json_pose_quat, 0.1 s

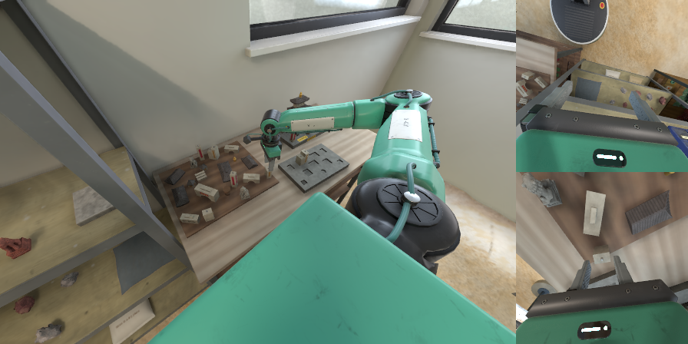R 480 -438 938, 0 0 -100, 91 -41 0, 44. L 316 279 1222, 0 0 -100, 0 100 0, 110. Base. Head -41 48. Camera 113 -52 1480, 50 -44 -75, -66 -75 0
{"right": {"position": [0.480, -0.438, 0.938], "rotation": [0.000, 0.839, 0.544, 0.001], "gripper": 0.044}, "left": {"position": [0.316, 0.279, 1.222], "rotation": [0.002, 0.001, -1.000, -0.001], "gripper": 0.110}, "base": [0.000, 0.000, 0.000], "head": [-0.718, 0.840]}

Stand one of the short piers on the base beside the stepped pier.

{"right": {"position": [0.480, -0.437, 0.935]}}
